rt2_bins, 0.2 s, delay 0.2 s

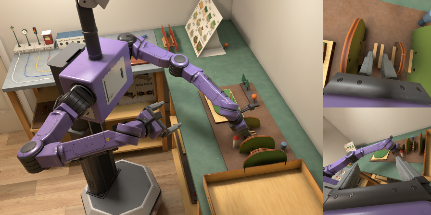R 479 -212 1225, 32 90 -31, 81 -42 -40, 94. L 737 130 878, 44 26 -86, 51 -86 0, 25. Base. Camera 832 -1015 2053, -32 67 -67, 92 38 -6

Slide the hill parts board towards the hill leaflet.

0 128 128 128 128 128 128 0 121 139 128 128 128 128 255 128 128 128
